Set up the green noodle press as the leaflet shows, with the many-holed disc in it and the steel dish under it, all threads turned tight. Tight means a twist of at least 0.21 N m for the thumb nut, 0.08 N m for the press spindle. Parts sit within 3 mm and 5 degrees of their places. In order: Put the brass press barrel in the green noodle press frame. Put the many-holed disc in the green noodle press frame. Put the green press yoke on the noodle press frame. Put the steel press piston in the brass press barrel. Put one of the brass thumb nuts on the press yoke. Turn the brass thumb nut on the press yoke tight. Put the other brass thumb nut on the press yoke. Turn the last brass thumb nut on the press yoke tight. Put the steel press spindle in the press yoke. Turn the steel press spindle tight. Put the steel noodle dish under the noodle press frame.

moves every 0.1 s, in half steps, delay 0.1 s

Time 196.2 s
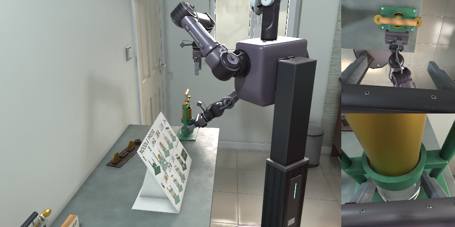C521 R516695692419557515518500598077e632611704 L534608689500600500520500598110e513525616

R501500498500498500507
hold
hold
hold
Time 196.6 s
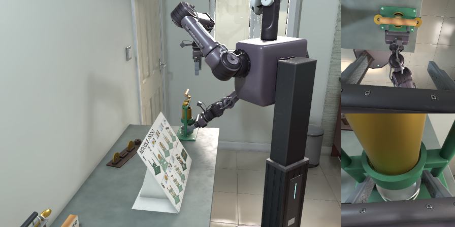C521 R517695692419557514517500599084e632611705 L534608689500600500520500598110e513525616

hold
R508496496
R521492494
R536486493
R548480492
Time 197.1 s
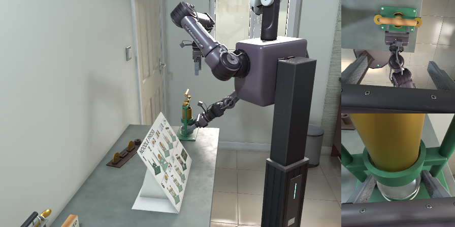C521 R519695691419557514517500599084e635610706 L534608689500600500520500598110e513525616

R561472488
R578464486e558468524
R588452484500500500506
R592442482
